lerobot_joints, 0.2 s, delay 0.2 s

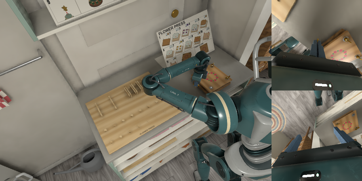R joints 156 51 -111 117 -41 102 -117, 286 -205 322, 0 0 -100, 0 100 0, 110. L joints 94 51 -86 128 -84 94 130, 347 174 98, 0 1 -100, 81 -59 0, 2. Torso joints 342. Base. Camera -301 538 980, 62 0 -79, -15 -98 -12
{"right_j1.pos": 155.6, "right_j2.pos": 51.1, "right_j3.pos": -111.2, "right_j4.pos": 116.8, "right_j5.pos": -40.8, "right_j6.pos": 101.5, "right_j7.pos": -117.0, "right_grip.pos": 100, "left_j1.pos": 93.9, "left_j2.pos": 51.4, "left_j3.pos": -86.2, "left_j4.pos": 127.9, "left_j5.pos": -84.0, "left_j6.pos": 94.4, "left_j7.pos": 130.3, "left_grip.pos": 2, "t1.pos": 342.4, "forward.pos": 0.0, "left.pos": 0.0, "turn_left.pos": 0.0}

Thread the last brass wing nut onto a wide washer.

{"right_j1.pos": 155.6, "right_j2.pos": 51.0, "right_j3.pos": -111.2, "right_j4.pos": 116.8, "right_j5.pos": -40.8, "right_j6.pos": 101.5, "right_j7.pos": -116.9, "right_grip.pos": 100, "left_j1.pos": 93.8, "left_j2.pos": 32.5, "left_j3.pos": -86.7, "left_j4.pos": 125.2, "left_j5.pos": -84.1, "left_j6.pos": 92.6, "left_j7.pos": 161.4, "left_grip.pos": 0, "t1.pos": 342.4, "forward.pos": -0.1, "left.pos": 0.1, "turn_left.pos": 0.0}
